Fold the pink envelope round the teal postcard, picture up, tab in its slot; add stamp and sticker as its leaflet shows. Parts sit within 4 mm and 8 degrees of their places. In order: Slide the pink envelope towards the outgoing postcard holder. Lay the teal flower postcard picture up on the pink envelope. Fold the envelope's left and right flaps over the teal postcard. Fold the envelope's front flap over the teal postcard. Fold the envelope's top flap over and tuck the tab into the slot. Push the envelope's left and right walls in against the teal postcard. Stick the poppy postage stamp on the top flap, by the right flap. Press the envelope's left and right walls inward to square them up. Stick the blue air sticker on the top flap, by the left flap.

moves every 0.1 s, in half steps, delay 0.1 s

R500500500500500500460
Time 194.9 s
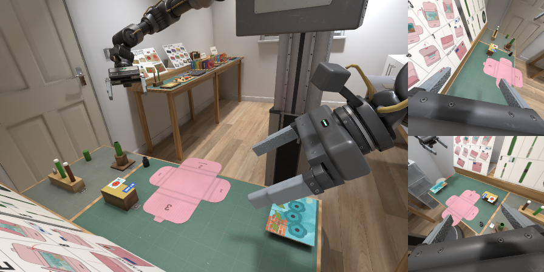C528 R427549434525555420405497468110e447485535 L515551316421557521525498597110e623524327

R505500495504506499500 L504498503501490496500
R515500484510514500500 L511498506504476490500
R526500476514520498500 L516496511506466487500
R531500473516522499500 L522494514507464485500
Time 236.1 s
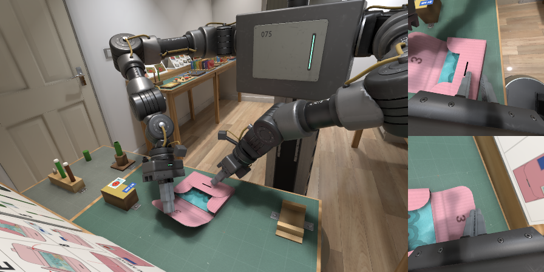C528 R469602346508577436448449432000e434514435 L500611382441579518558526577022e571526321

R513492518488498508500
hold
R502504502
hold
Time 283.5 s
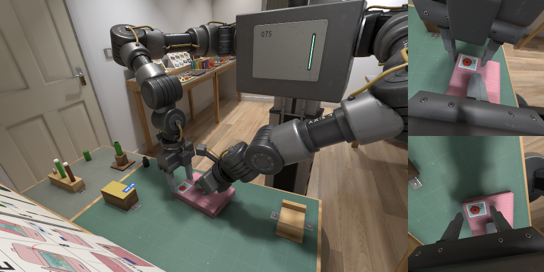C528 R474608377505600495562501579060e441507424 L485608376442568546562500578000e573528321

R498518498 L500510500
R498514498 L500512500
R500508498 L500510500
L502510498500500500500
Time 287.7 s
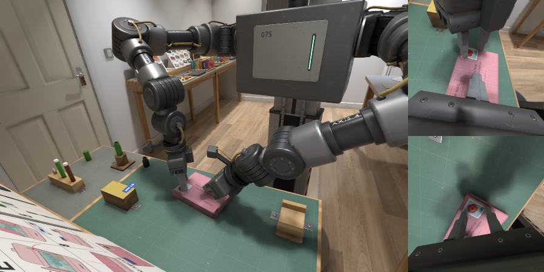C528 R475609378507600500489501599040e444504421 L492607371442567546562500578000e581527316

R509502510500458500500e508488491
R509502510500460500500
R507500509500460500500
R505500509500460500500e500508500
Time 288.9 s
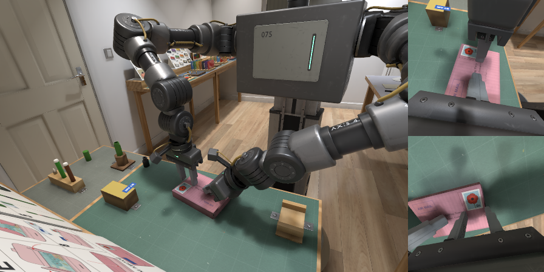C528 R478610383505600505421500562040e446502418 L492609371441567546562500578000e581529316

hold
hold
hold
R498506498
R498512498
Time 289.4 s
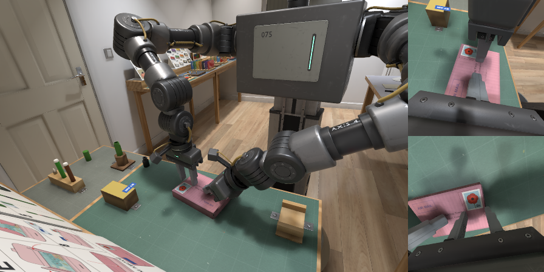C528 R478610383505600505421500562040e446502418 L492609371441566546562500578000e581529316

R498514498
R500512500
R500510500
hold
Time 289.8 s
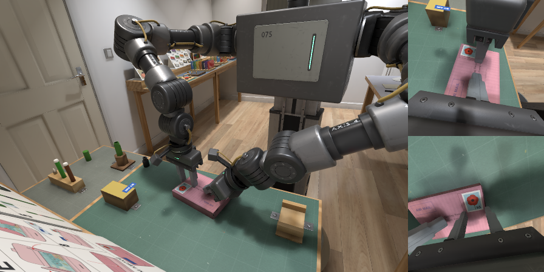C528 R478611382504600505421500562040e446503417 L492609372441566546562500578000e581529316

R500510500
hold
hold
hold
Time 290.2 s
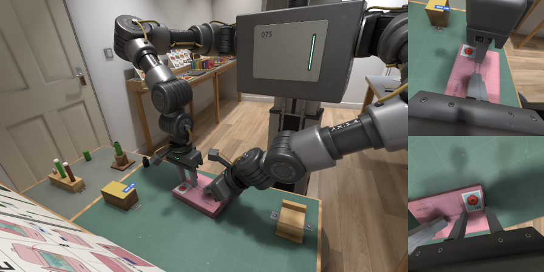C528 R478611382504600505421500562040e446503417 L492609372441566546562500578000e581529316

hold
R500510500500500500493
hold
hold
hold
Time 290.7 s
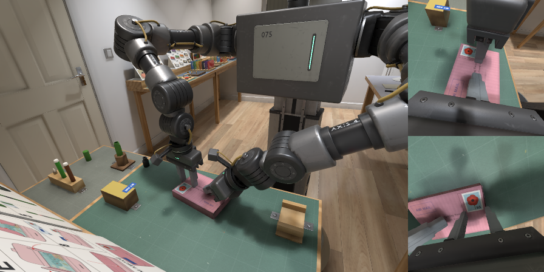C528 R478611382504600505421500562039e446503417 L492609372441566546562500578000e581529316

R500510500502500498496
hold
L500510498
hold
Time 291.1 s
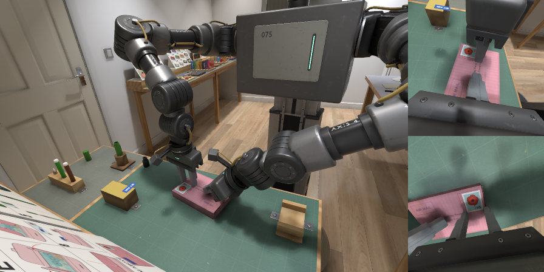C528 R478611382504600505421500562036e447503417 L492609372441566546562500578000e581529316

hold
R500508500
R500504500
hold
R500502500
R500500500
hold
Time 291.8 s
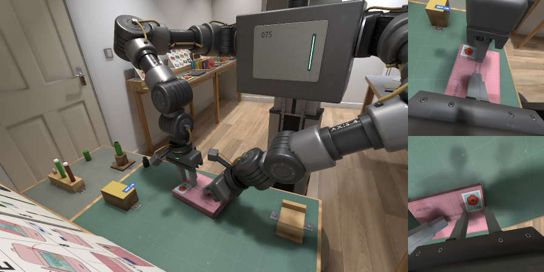C528 R478611382504600505421500562035e447503417 L492609371441566546562500578000e581529316

hold
hold
hold
L500500500500500500500
hold
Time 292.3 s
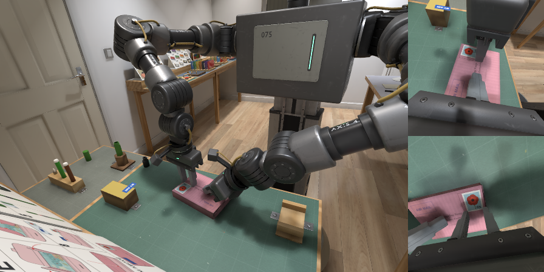C528 R478611382504600506421500562032e447503417 L492609371441566546562500578000e581529316

hold
hold
hold
hold
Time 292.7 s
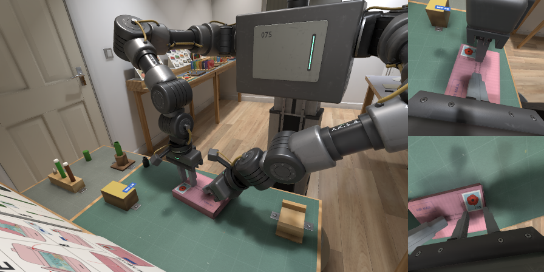C528 R478611382504600506421500562032e447503417 L492609371441566546562500578000e581529316

R500498500
R498496500500500500508
hold
hold
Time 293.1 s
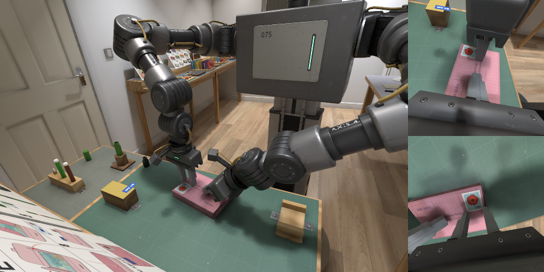C528 R478610382504600506421500562032e446503417 L492609371441566546562500578000e581529316

hold
hold
hold
hold
R500504500
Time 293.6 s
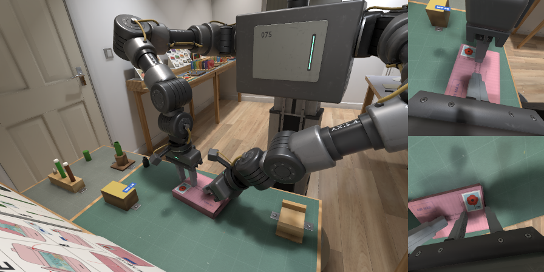C528 R478610382504600506421500562040e446503417 L492609371441566546562500578000e581529316

R500508500
R500508500
hold
hold
hold
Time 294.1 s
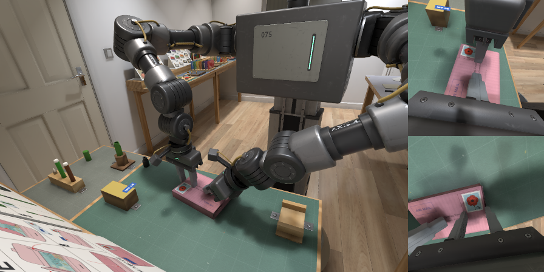C528 R478611382504600505421500562040e446503417 L492609371441566546562500578000e581529316

R500504500500500500497
hold
hold
R500504500500500500497
hold
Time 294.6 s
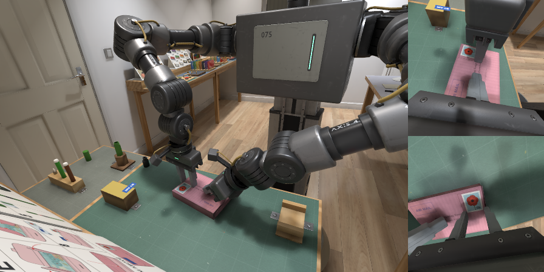C528 R478611382504600505421500562036e446503417 L492609372441566546562500578000e581529316

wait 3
L498504500
L498506500
R500502502 L500508500
hold
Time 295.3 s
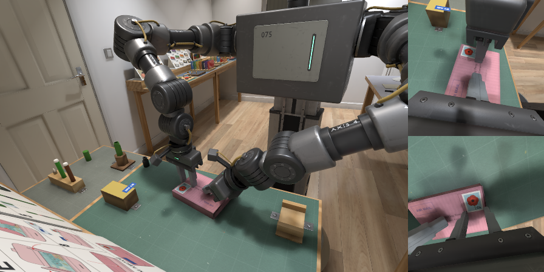C528 R478611382504600505421500562036e446503417 L492609372441566547562500578000e581529316

R500500500
R500502500500500500497
hold
hold
hold
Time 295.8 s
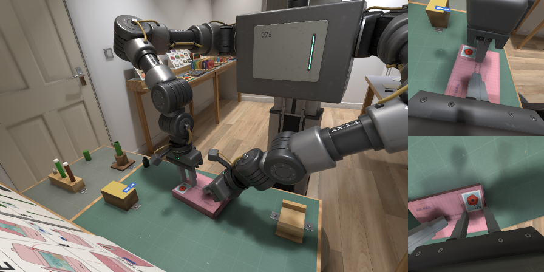C528 R478611382504600505421500562032e446503417 L492609372441566547562500578000e581530316

hold
R500500500 L500500500500500500500
hold
hold
hold
